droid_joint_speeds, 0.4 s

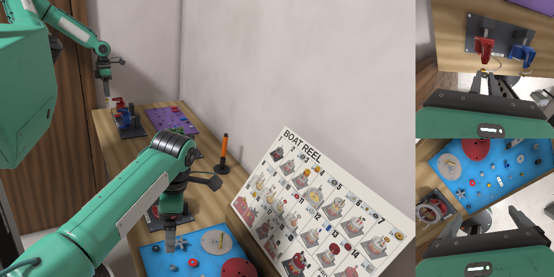R joints 69 53 -69 115 -100 98 -121, 516 -256 999, 0 0 -100, 0 -100 0, 110. L joints 57 129 -95 117 110 -53 -2, 172 634 944, 7 -18 -98, 36 -91 19, 16. Torso joints 681. Base. Camera 530 -764 1536, 9 86 -50, 100 -6 8

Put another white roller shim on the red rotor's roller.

[0.00, 0.00, 0.00, 0.01, 0.00, 0.00, 0.00, 0.00, 0.01, 0.01, -0.04, 0.00, 0.02, 0.02, -0.05, 1.00, 0.000, 0.000, 0.000, 0.000]
